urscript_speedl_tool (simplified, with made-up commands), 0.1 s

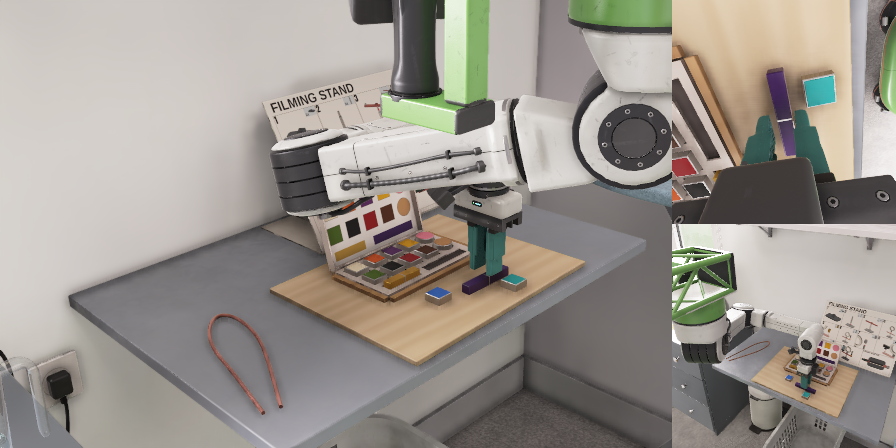R 208 564 1154, 0 100 0, 66 0 -75, 22. Base. Camera 609, -2 39 92, 100 5 0

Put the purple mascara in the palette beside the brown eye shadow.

speedl(in_tool([0.001, 0.000, 0.048, 0.00, 0.00, 0.09]), a=5)
rq_move(196)
set_base([0.000, 0.000, 0.00])
